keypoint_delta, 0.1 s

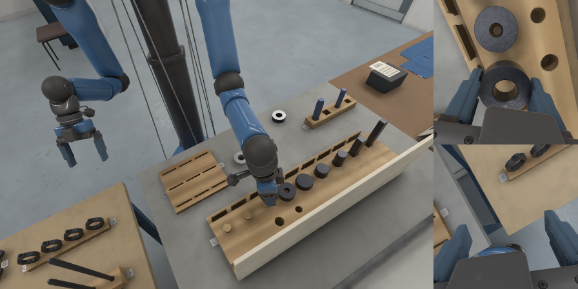R -474 555 404, 7 87 -49, -99 0 -15, 94. L 90 648 305, 17 99 1, -2 1 -100, 58. Base. Camera 760, -9 79 61, 99 11 0

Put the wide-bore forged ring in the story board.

R500500501 L496518487500500509500501488 B500500500
